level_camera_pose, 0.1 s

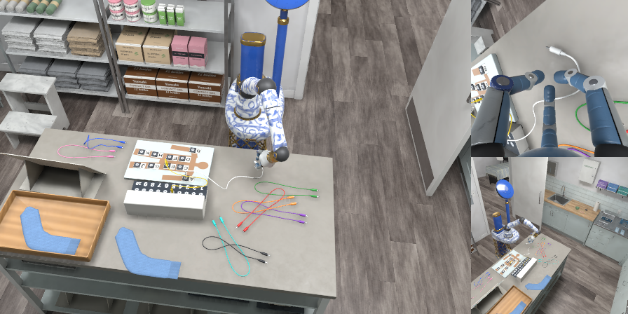R 149 1717 1419, -35 81 47, 39 58 -71, 16, tips 0 -17 145, 14 8 144, -13 8 144. Base. Camera 1796, 1 76 65, 100 -1 0
R537929605465581547539558429016t500500500i500500500m500500500 B500500500

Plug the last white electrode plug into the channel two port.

R534931604458571556543570443024t500497501i503502502m496503502
